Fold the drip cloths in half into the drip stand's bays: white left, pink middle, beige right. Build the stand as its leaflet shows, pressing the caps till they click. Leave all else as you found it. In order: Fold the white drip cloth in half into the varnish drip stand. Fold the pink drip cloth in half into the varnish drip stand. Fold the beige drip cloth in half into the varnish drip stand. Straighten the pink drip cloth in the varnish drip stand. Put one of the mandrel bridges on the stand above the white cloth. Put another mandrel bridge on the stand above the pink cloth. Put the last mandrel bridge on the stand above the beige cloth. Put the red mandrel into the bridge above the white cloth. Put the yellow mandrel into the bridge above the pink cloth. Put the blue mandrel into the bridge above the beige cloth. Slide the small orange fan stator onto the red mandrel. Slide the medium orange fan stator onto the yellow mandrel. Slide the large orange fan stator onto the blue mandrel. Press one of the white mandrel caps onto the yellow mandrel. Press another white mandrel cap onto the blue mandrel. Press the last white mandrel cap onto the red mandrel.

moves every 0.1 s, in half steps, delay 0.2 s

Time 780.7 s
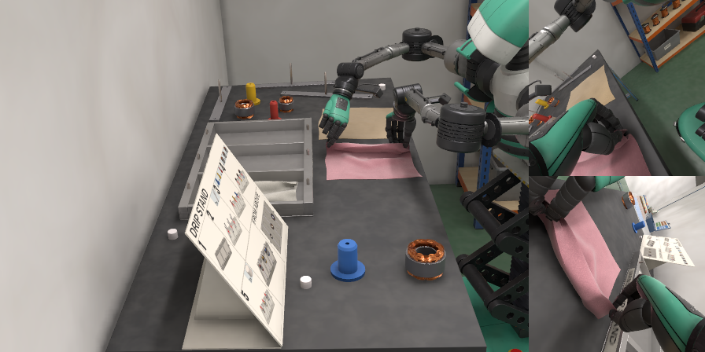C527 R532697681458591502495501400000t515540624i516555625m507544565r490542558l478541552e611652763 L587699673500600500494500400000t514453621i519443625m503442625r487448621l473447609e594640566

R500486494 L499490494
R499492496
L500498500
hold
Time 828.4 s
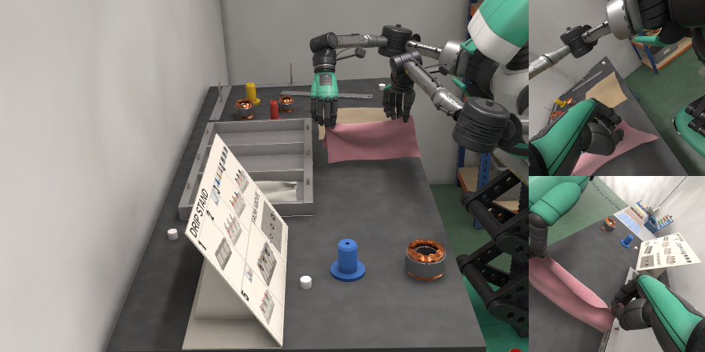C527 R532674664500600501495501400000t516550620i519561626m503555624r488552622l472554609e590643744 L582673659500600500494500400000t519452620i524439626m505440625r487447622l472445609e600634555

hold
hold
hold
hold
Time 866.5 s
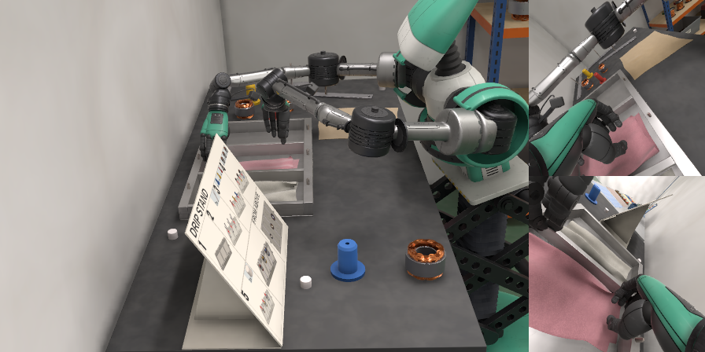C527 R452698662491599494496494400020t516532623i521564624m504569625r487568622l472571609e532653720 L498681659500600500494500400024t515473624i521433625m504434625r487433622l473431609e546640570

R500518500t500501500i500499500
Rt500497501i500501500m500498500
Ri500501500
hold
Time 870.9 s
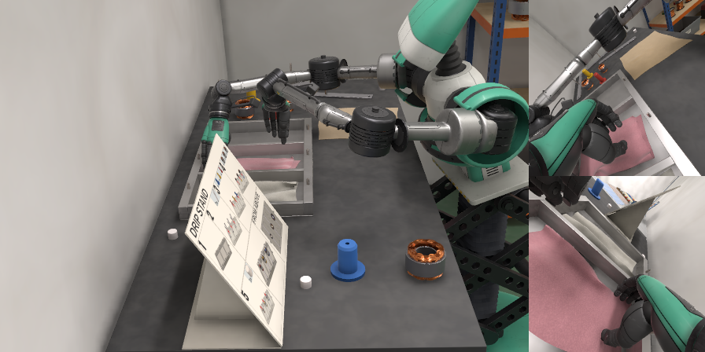C527 R452704665491599495495494400063t515505624i521583625m504583625r487584622l472586609e532657721 L498681659500600500494501400024t515473624i521433625m504434625r487433622l473431609e546640570

R499504496t500497500l500502500
hold
R500506500t501500500l500502500
Rt500501500i500499500r500499500l500499500
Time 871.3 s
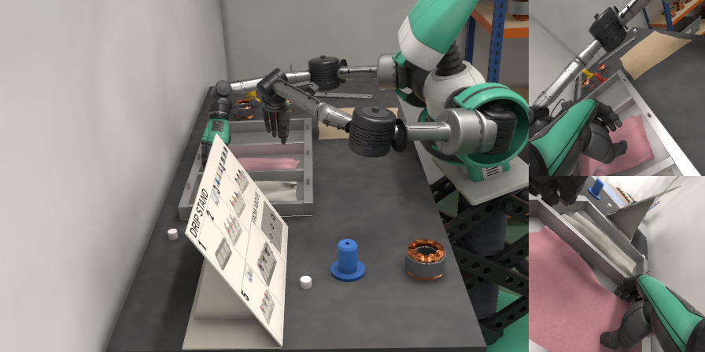C527 R452704664491599495495494400070t515501624i521587625m504587625r487588622l472589609e532657720 L499681659500600500494501400024t515473624i521433625m504434625r487433622l473431609e546640570

Rt500507500i500496500m500498500r500494500l500494500
Rt500513500i500494500m500497500
Rt500514500i500494500m500496500r500495500l500496499
Rt501510500i500495500m500496500r500495500l500497499
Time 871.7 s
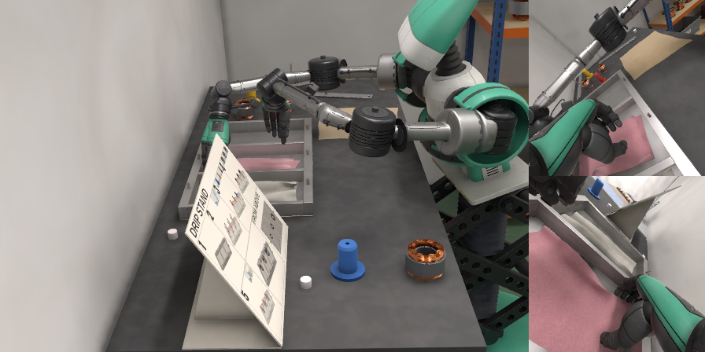C527 R452704664491599495495495400063t515506624i521584625m504585625r487583622l473583610e532657720 L499681659500600500494500400024t515473624i521433625m504434625r487433622l473431609e546640570

Rt501505500i500496500m500496500r500494500l500495500
Ri500497500m500496500r500494500l500495500
R502504500i500498500m500496500r500495500l500495500
Ri500498500r500496500
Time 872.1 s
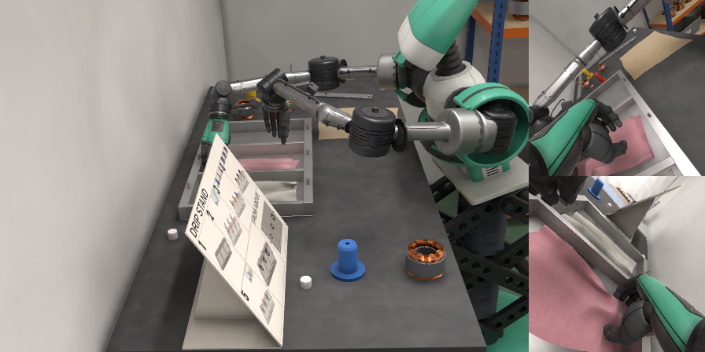C527 R452704664491599495495494400050t515514624i521578625m504580625r487576622l472578609e532657720 L499681659500600500494500400024t515473624i521433625m504434625r487433622l473431609e546640570

Rm500498500l500498500
Rm500498500r500498500l500498500
Ri500499500r500498500
R500500500t501500500m500500501r500499500l500500501 L500498498t500502500i500499500m500498500r500498500l500498500
R500494500t500498500i500503500m500504500r500505500l500505501 L500494494
R500482502t500497500i500506500m500505500r500510500l500509500 L501490489t500504500i500496500m500496500r500496500l500496500
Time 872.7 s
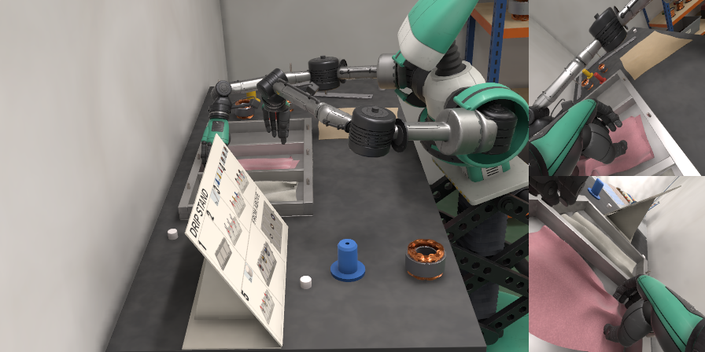C527 R452704664491599495495494400047t515515624i521576625m504576625r487572622l472574609e532657720 L498681659500600500494500400024t515473624i521433625m504434625r487433622l473431609e546640570

R503470503t500497500i500506500m500505500r500510500l500509499 L505486486
R503462503r500507500l500507499 L509484485t500505500i500495500m500496500r500496500l500495500
R503462503t500498500 L513486484t500504500i500496500m500496500r500496500l500496500
R505464503i500501500m500501500 L515486486t500504500i500496500m500496500r500496500l500496500
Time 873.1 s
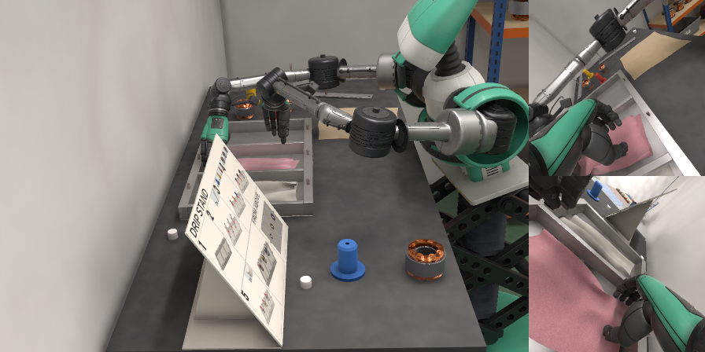C527 R452700664491599495495494400055t515512624i521582625m504582625r487581622l472583609e532655721 L499678657500600501494501400032t515477624i521430625m504429625r487429622l473427609e547640568

R505464503 L517488485t500504500i500496500m500496500r500496500l500496500
R505462505t500499500i500502500m500502500r500501500l500501500 L519488485t500504500i500496500m500496500r500496500l500496500
R508464506502500500500 L517488485t500505500i500496500m500496500r500496500l500496500e508488482
R510466508t500498500i500502500m500502500r500502500l500502500 L515488486i500497500m500496500r500496500l500497500
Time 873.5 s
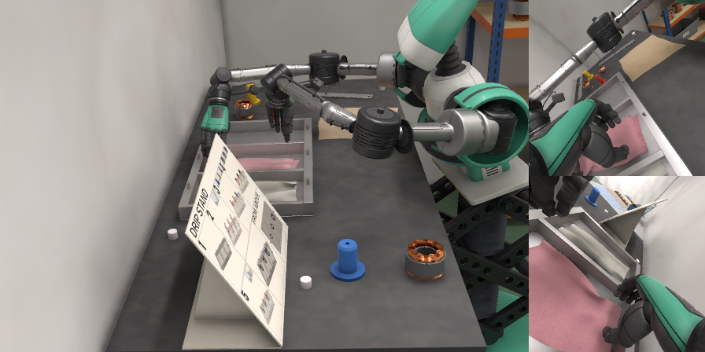C527 R453692665491599495495494400057t515511624i521583625m504583625r487584622l472586609e532652722 L502676653500600501494501400042t515482624i521424625m504424625r487424622l473422609e549639563

R511466510504500499500 L515492486t501504500i500496500m500496500r500496500l500496500
R513466509504500499500t500498500i500502500m500502500r500502500e504476509 L517490487t501504500i500496500m500496500r500496500l500496500
R515466509504500499500 L517492485t500504500i500496500m500496500r500496500l500496500
R515468511t500498500r500502500 L515492486t500504500i500496500m500497500r500496500l500497500
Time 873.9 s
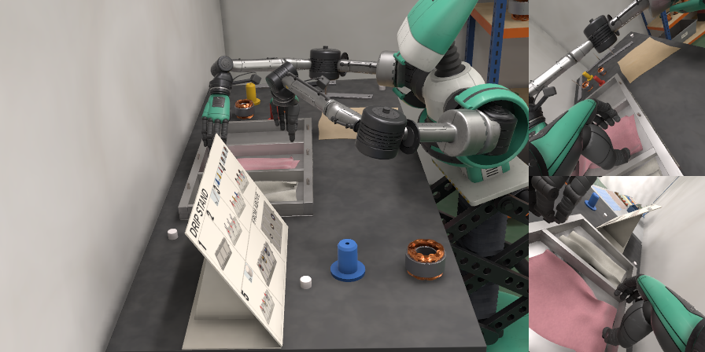C527 R454686667491600496495496400061t515509624i521585625m504585625r487585622l472588609e533650724 L505674651500600501495501400051t515486624i521420625m504420625r487419622l472418609e550637560

R516472513504500499500i500501500m500501500 L515494488t500504500i500496500m500497500r500496500l500497500
R515474511l500502500 L512494489t500504500i500496500m500496500r500496500l501500500
R513478509502500500500 L510496491m500497500l500499500
R510486506 L507496494i500499500l500498500
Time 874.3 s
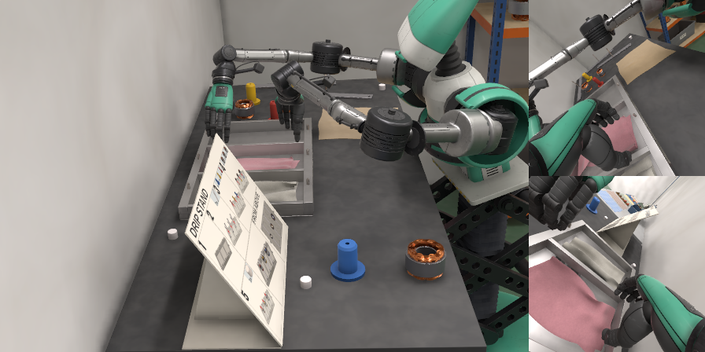C527 R458679669491600499495499400064t515507624i521586625m504586625r487587622l472588609e534646727 L508672648500600501495501400061t515491624i521415625m504415625r487414622l472412609e552636556

L503498497
hold
hold
Rt505502501i500504500m500501500
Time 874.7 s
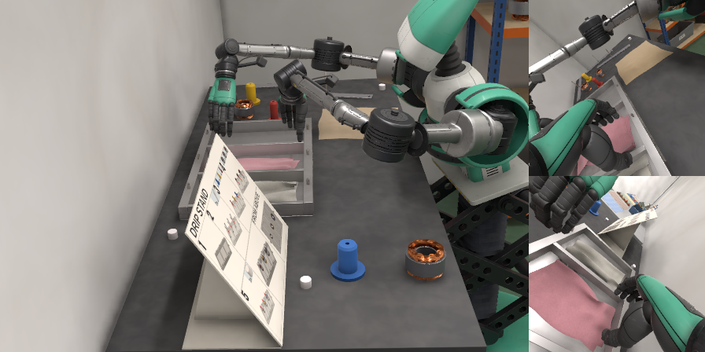C527 R459676670491600500495499400065t515507624i521587625m504587625r487587622l472590609e535645729 L510671646500600501495501400066t515493625i521413625m504413625r487412622l472410609e553636555

Rt532519499i501516498m500512501r500505500
Rt552544487i503539487m500528500r499517499l499504499
Rt548565468i504544478m500548489r497535493l493518490
Rt515572455i504533479m501546481r496547478l490527483
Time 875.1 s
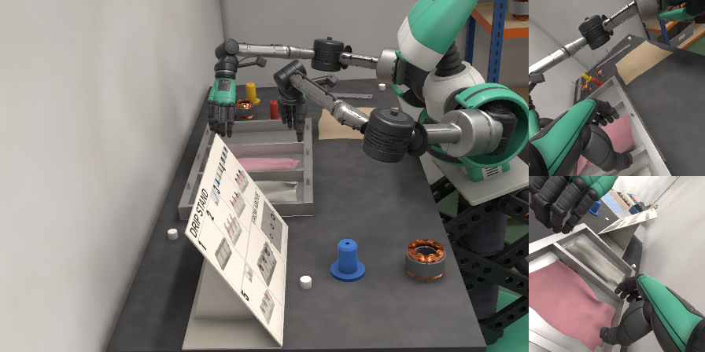C527 R459676670492600500495499400064t536517625i522598624m504595626r487591622l472590609e535645728 L510672646500600500494500400066t515493625i521413625m504413625r487412622l472411609e553636555

Rt488556462m501534479r497535479l490529476
Ri501508492r498515489l494516484
Rt494509494i499500500m500505495l498506493
Rt498494505i493479517m499480514r500490508l499500500
